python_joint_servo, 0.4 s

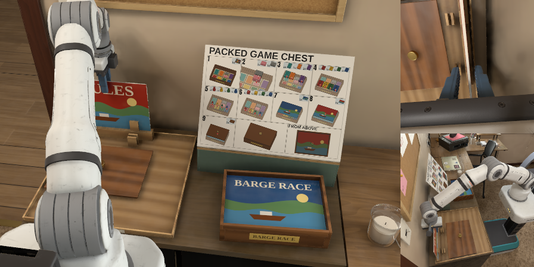R joints -16 58 61 0 59 -74, 741 190 212, 3 1 -100, 100 -1 3, 24. Torso joints 597. Base. Camera -395 -282 1007, 76 12 -64, 15 -99 0
arm.servo_j([-0.271, 1.018, 1.070, 0.002, 1.027, -1.294])
arm.gripper.move(0.024)
torso.move(0.597)
base.move(0.000, 0.000, 0.000)

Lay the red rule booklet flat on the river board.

arm.servo_j([-0.271, 1.016, 1.077, 0.002, 1.021, -1.293])
arm.gripper.move(0.000)
